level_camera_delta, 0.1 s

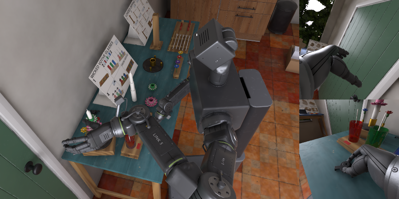R -30 1242 700, 12 81 -57, -98 -1 -21, 8, tips 13 25 104, 13 53 105, 6 37 54, -8 34 49, -18 33 44. L -255 616 369, -92 26 30, 36 21 91, 81, tips 13 10 103, 18 -89 104, 3 -89 105, -11 -90 102, -24 -88 86. Base. Camera 2066, -4 78 62, 100 5 0

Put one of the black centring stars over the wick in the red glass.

R500490500500500500492t501511497i502489497m500500499r500501498l500501499 L500500500500500500500 B500500500
